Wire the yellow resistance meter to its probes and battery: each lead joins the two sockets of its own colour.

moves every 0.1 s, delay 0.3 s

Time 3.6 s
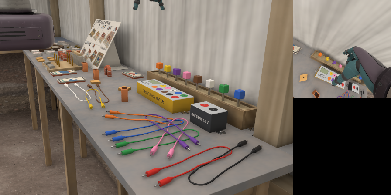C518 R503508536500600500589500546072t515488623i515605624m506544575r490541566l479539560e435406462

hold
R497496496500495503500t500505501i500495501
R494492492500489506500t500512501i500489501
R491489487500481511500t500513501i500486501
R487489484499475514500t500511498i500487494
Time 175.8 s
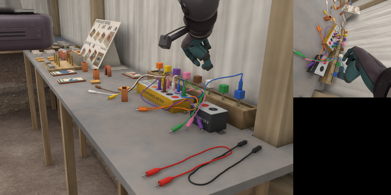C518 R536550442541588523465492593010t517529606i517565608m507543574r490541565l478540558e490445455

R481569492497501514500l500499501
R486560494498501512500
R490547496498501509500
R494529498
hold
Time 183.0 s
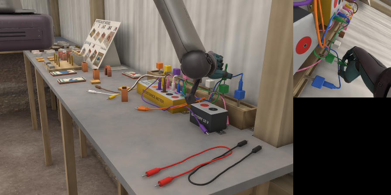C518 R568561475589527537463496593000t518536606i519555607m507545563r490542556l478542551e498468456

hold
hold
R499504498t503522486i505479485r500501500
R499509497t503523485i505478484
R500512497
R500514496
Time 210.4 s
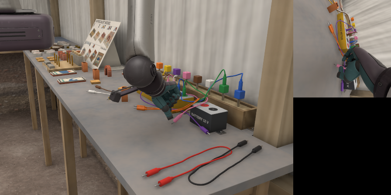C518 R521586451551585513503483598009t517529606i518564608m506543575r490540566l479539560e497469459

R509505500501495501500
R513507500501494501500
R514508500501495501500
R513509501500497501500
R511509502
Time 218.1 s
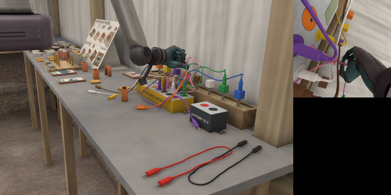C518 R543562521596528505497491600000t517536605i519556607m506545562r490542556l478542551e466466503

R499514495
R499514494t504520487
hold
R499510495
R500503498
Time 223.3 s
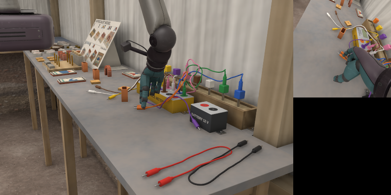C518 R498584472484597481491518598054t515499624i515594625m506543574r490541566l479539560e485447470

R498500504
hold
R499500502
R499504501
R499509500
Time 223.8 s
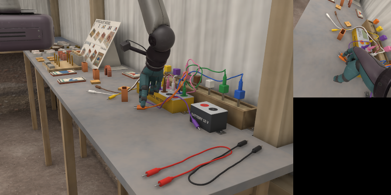C518 R497583474484597481491518598054t515499624i515594625m506543574r490541566l479539560e484447472

R499512499
R500511499
R500509499
R499510498
R499510498
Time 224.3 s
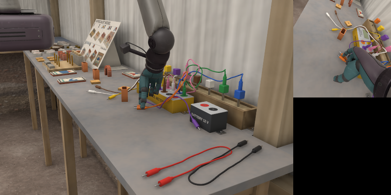C518 R497586475484597481491517598054t515499624i515595625m506543574r490541566l479539560e485450472

R499511497
R498510492
R497509485i500495502
R496507480496500499500i501490503
R496506477i501485504
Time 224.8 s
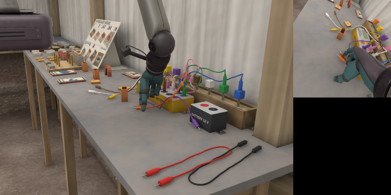C518 R498587475484598485491514599058t515499624i514603623m506543574r490541566l479539560e487451470

R496506477i502480505
R497507477i501478504
R497507478i501478503
R497505478i500482502
R497504482
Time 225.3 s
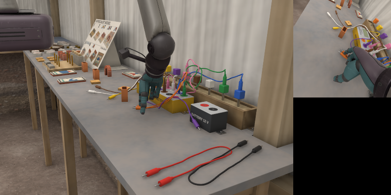C518 R497588469485598485492513599057t515500624i515599625m506543574r490541566l479539560e489451466

R498501489i500484501
R499493495
R499487500
R499487501i500496501
Ri499509500
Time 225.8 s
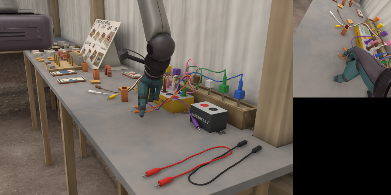C518 R497587464485598484492515599051t515499624i515588626m506543574r490541566l479539560e489451465

R499496500i499512499
Ri500511499
hold
hold
hold
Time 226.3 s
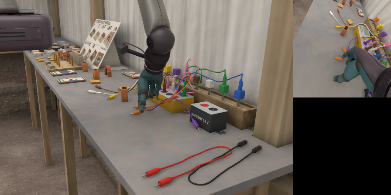C518 R497584465485597481491518598053t515499624i515592626m506543574r490541566l479539560e486447467

hold
R499500500
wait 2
R499500500500500501500t501506498i500493495
R499500500501499502500t501511492i500490490
R500500501502498503500t500512485i500487483
R500500502502497504500t500510485i501489487
R501501503502497505500t501510489i501490492
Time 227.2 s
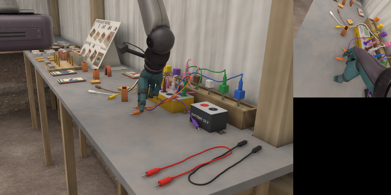C518 R497584465484597481491518598044t516506622i515586621m506543574r490541566l479539560e486448467

R500501505503496506500t501512495i501490498
R501502506504495506500i501489499
R501502506504495507500t501509500i501495500
R501503506504494508500t501503501i500499500
R501504506503494509500t500500499i501495498m500500499r500500499l500500499e508517499
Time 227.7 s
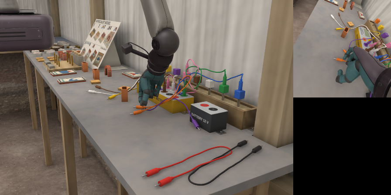C518 R497584466479596483486514598020t517522606i517570608m506543574r490541566l479539560e488451468

R501505505503494509500t500499500i500498500m500500501r500499500l501500500
R501505506503494509500t500502500m500500501
R501506505503494509500t500504499i500496499m500501500
R501506506503494508500t501512495i502488495m500500497r500501498l500500498
R500506505502495507500t500502499i500498499m499500500r500501500l500501500
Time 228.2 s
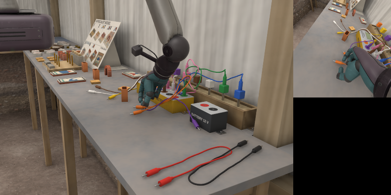C518 R497586469468594486476506597012t517527607i518564607m506543574r490540566l479539560e491458467

R500505504501496506500t500498501i499505502m500500501r500500501
R500504503501497504500l500500501
R500503501501498503500
Rt500499501
R499500500
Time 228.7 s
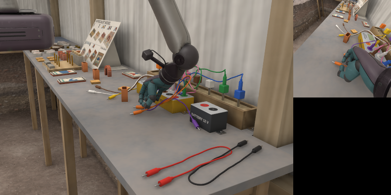C518 R497588471460590486469501595007t517531605i518562607m506543574r490540566l479539559e493465468

hold
hold
hold
R495507500499498502500
R490515500499496504500
R489521500498496504500
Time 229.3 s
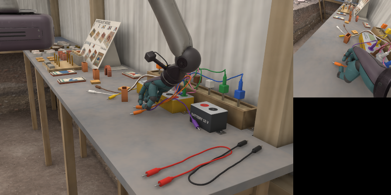C518 R497589472458590486468500595009t517530607i518564608m507544574r490540566l479539560e493466468

R491521500499497503500
R495515499
R497508499
hold
hold
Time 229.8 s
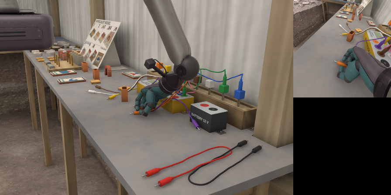C518 R494595472455588483464500593009t517530607i518564608m506543574r490540566l479539560e494473470

hold
hold
Rt500505500i501495500
hold
Ri501495500
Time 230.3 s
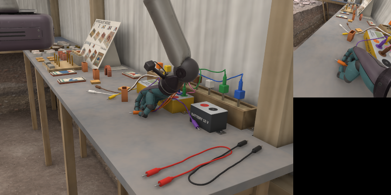C518 R494595472456588483464499593009t518530606i518564608m506543574r490540566l479539560e494473469

Ri500495500
Rt500501500i500495500
Rt500498500i500499500
Rt501509495i502490494m500500499r500501498l500500499
Rt502518489i504482488m500500497r500500497l501500497
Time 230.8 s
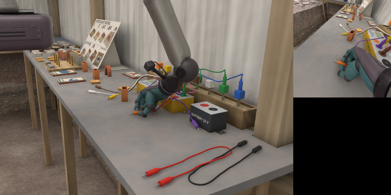C518 R494595472456588484464499593001t518534607i518558608m506543574r490540566l479539560e494473469

R498501499t503523485i505479484m500500497
R498494498i505479485m500500497r500500497l501501497
R498487498499500499500t503523486m500500497r500500497
R499478498501500495500t503523485i505478484m500500497r500500497l500500498
R499474499502500492500t503521487i505479486m500500497r500500497l500500498
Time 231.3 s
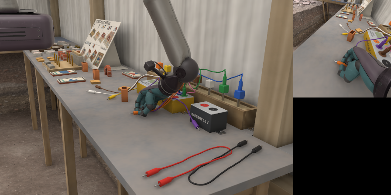C518 R494595472455588483463499593000t518536606i519556608m507543570r490540562l479540556e494473470

R499480499502500493500t502517490i504483489m500500497l500500498
Rt501513493i503487492m500500497r500501497l500501498
R499496499t501511494i502489493m500500497l500501498
Rm500500497r500501498l500501498
Rm500501498
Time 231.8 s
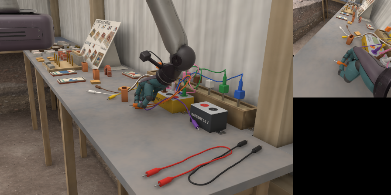C518 R494588472462591485464500593000t518536606i519556608m507543566r490540559l479540553e492463470

hold
Rt504512493m500501500r499501499l500501499
hold
hold
hold
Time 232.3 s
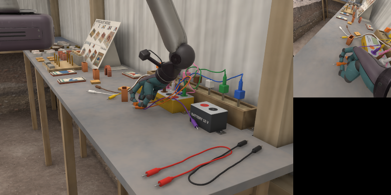C518 R494587472462591485463500593000t515536607i526554607m507545563r490542556l478542551e491463470

Rt505512493i495490494r500501500
hold
R499505499500500501500t506512492
R499513499499500503500
R498519499499500504500
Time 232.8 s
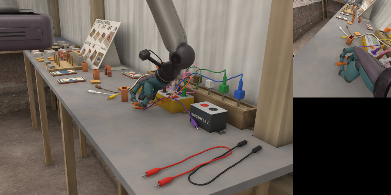C518 R494588472462591485463500593000t517535607i522555608m507545563r490543556l478542551e491463470

R498521499499500504500
R498516499
hold
R499503499t499512494
hold
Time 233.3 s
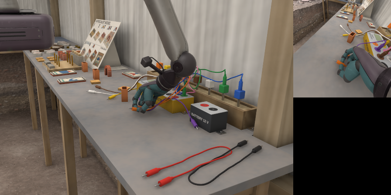C518 R493594472458589484463500593000t520535606i521556609m507545563r490543556l478542551e493470470

hold
hold
hold
hold
Rt501511494l500500501
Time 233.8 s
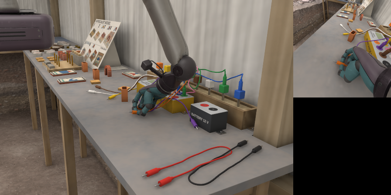C518 R493595472458589484463500593000t518535606i521555609m507545563r490543556l478542551e494471470

Rt501506497i500494495m500499504r500499502l501499503
Rt500498499i498503498m500500507r500498507l501497504
Rt500494501i498509499m500499510r500498508l501498507
Rt500493502i498510500r500499506
Rt500495500i497507500r500500504l500500504
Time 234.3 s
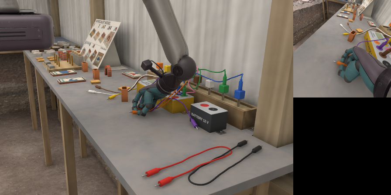C518 R493595472458589484463500593002t517534606i520557607m507544568r490541561l479540554e494471470

Rt500499499i498502500l500500502
Ri499499500l500500502
hold
hold
hold
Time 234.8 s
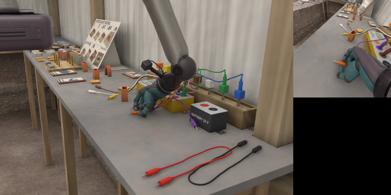C518 R493595472458589484463500593010t517529606i517565607m507543574r490540566l478539560e494471470

R499499499l501499501
R499498499l501499500
hold
hold
hold
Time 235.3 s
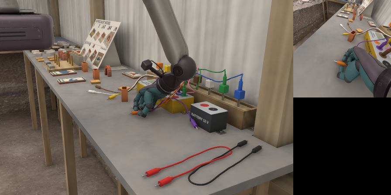C518 R493595472458589484463500593010t517529606i518565608m507543574r490540566l479539561e493471470

Rl500501499
hold
hold
hold
R498501500499499502500
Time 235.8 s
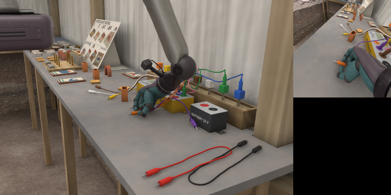C518 R493595472458589484463500593010t517529606i518565608m507543574r490540566l479539560e493471470

R497503500498498504500
R497504500498498504500
hold
R499502500
hold
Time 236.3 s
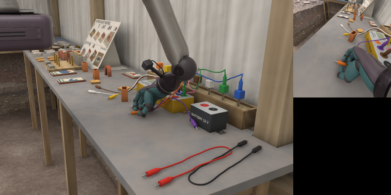C518 R493595472456588482462500592010t517529606i518565608m507543574r490540566l479539559e493473471

Rl500499501
Rm499500501
hold
hold
hold
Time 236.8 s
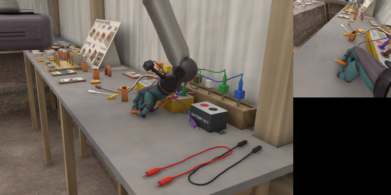C518 R493595472455588482462500592009t517529606i518565608m506543574r490540566l479538560e493473471

hold
Rl501501499
hold
hold
hold
hold
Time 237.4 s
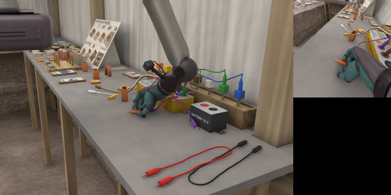C518 R493595472455588482462500592009t517529606i518565608m506543574r490540566l479539560e493473471

Rt500504500i500496500
Rt500505500
Ri501495500
Ri501495500
Rt500501500i501495500
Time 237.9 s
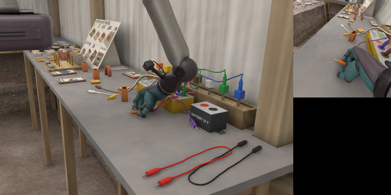C518 R493595472455588482462500592004t517533606i518562608m506543574r490540566l479539559e493473471

Rt500501500i500495500
Rt500501499i500497498
Rt501510495i502489494m501500498r500500498l500500498
Rt503518489i504483488m501500497r500500497
Rt503520488i504481487m500500497r500500497l500500497
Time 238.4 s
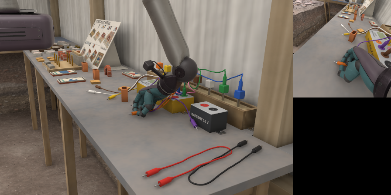C518 R493595472455588482462500592001t517534606i518557608m506543574r490540566l479539559e493473471

R499500499m500500497r500500497
R499494499t502520488m500500497r500500497l501500498
R499487499500500499500m500500497r500500497l501501498e498487499
R499478499501500496500i504482488m500500497r500500497l500501498e496474497
R499474499503500492500t502515492i503485491m500500497l500500498
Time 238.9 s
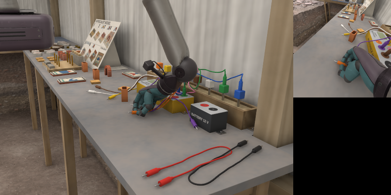C518 R492595472455587481462500592000t518536606i519556607m506543569r490540561l479540555e493473471

R499479499503500493500t501510495i502489494m500500497r500501497l500500498
R499487499i502490495m500500497l500501498
Rt501510495l500501498
Rm500501498r500501499
hold
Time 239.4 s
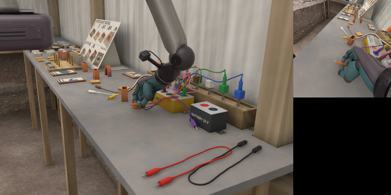C518 R493587472462591484462500592000t517535606i519556608m506543564r490541557l479541552e491463470

hold
Rm500501499r499501499l500501500
hold
hold
hold
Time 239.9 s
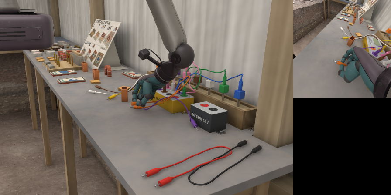C518 R493587472462591484462500592000t517535606i519556608m506545562r490542556l478542551e491462470

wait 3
R500489502503501494500
R501477505506503487500
R502464511509505479500
R502457517511506473500
R502455523513507468500
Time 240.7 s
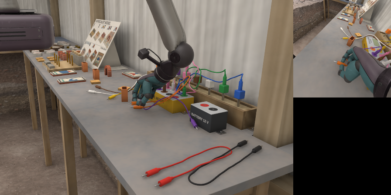C518 R493584473466593487463500593000t517535606i519556608m506545562r490542556l478542551e490458469

R502457527513508466500
R503463530513509465500
R504470533512509464500
R506478534510509464500e484482499
R507485535509509464500t502513493i502487492r500501500e489497519
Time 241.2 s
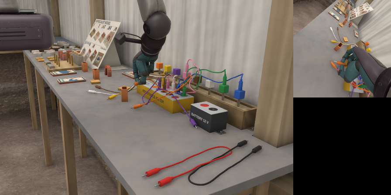C518 R496568483509599506472497596000t517535606i519556608m506545562r490542556l478542551e479433460

R510492537508510464500t502515491i502485490e493512538
R512497538508510463500t503517490i503484489e497526551
R515502538507511462500t503519488i504482487
R516506538506512461500t503521487i504480486
R517513537505512461500
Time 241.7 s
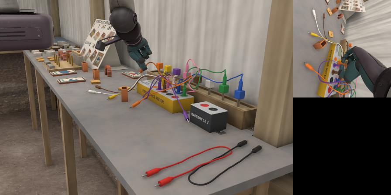C518 R501561501560578515484494598000t518536606i519556608m506545562r490543556l478542551e474431467

R517521534504511463500
R514529523503509469500
R511532512502506477500
R507525503
R503514499501501493500t502519488i504482487
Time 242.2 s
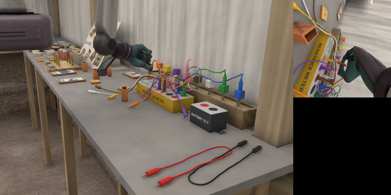C518 R509567515592540507496493600000t518536606i519555608m506545562r490543556l478542551e474456491

R501504499t501515491i503485490r500501499l500500499
Rt501511494i502489493m500501499r500501498
Rt501510495i502490494r500500499
Rm500500501
hold
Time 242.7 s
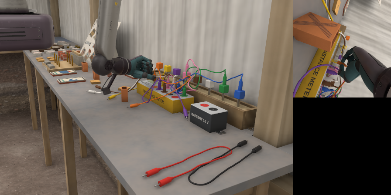C518 R511572515595531506497492600000t518535607i522555608m506546562r490544555l478542550e475468496

hold
hold
hold
hold
R501501498505500497500
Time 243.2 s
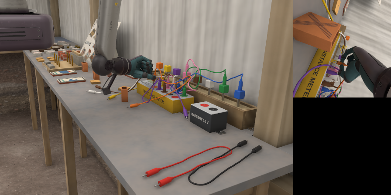C518 R511572515595531506496492600000t517535607i521555608m506545563r490543555l478542550e475468496

R503504498508501495500
R503505498508501495500
R502505499
R500507499
R499509498
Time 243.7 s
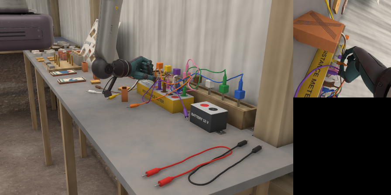C518 R512573515596527507497486599000t517535607i521555608m506545563r490543555l478542550e476473496

R499508498
hold
Rt502513493i500488492r500500501l501500501
Rt503515492i501486491
Rt503517490i501484489
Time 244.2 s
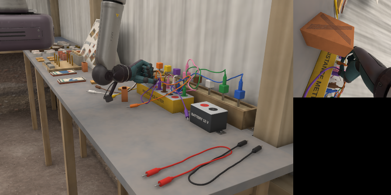C518 R512575515596526507497484599000t516535606i521555608m506545563r490543555l478542550e477477496

Rt504519489i503482488
R500500499t505521487i505480486
Rt505522486i504479485
R500502499t505524484i505478483
R499506498i505477482
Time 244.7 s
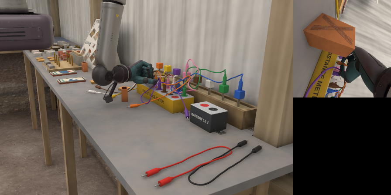C518 R512575515596526507497484599000t515536606i519555609m506545563r490543556l478542551e477477496

R499510497
R499513496
R499514495
R499515495
R500514495
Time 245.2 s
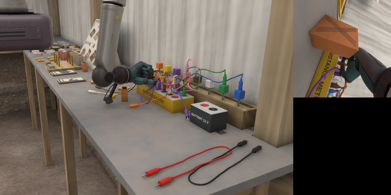C518 R512577515596525508497484599000t513537606i519556609m506545563r490543556l478542551e477479496

R501510495
R501506496
R501501499
R501498500
R501498500
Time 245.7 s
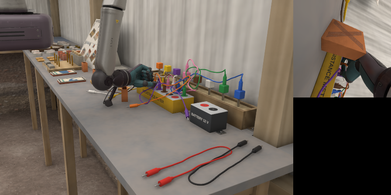C518 R511579515596525508496483598000t512537605i519556609m506545563r490543556l478542551e477482496

hold
R501499499
hold
hold
Rt507521486i504479484m500500501
R499498499t506511494i502490492m500499505r500498504l500500502
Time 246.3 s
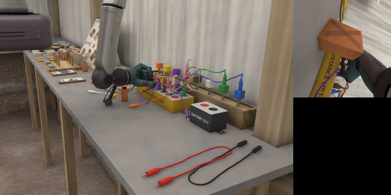C518 R511578515596526507497484599000t513537606i519555609m506545563r490543556l478542551e477480496

R491493499499499501500t504498499i499504498m500500506r500496505l501497505e500493499
R481486499497499503500t504493501i499509499m500498508r500498505l501496506
R474472499493499510500t503492501i498510499m500499507l501498506
R472460497489499518500i499506501m500499504r500500502
R478458493489498527500t500498500m500500502r500500502
R484465487493499532500r500500502l500500501
R490476481498499535500t500501500i500499500r500500502
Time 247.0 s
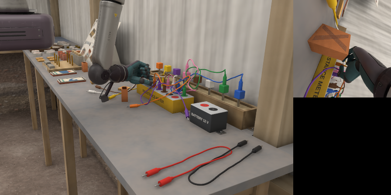C518 R505572515593535506497490599010t518529607i518565607m506543573r490540562l479539559e475467496

R494485479502500536500r500500502
R497490477503500537500e511453431
R498494475502500537500r500500501
R498496474501499537500
R498498473499499536500
